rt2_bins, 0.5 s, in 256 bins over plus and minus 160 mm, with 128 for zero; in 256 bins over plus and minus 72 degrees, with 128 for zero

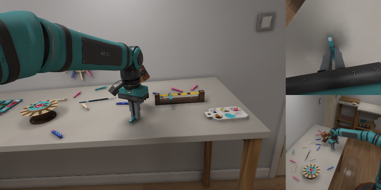R 708 -1 25, 0 0 -100, 18 98 0, 9. Camera 130 -291 386, 84 36 -40, 36 -93 -9

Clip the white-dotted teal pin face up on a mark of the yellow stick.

0 146 97 153 128 128 76 255
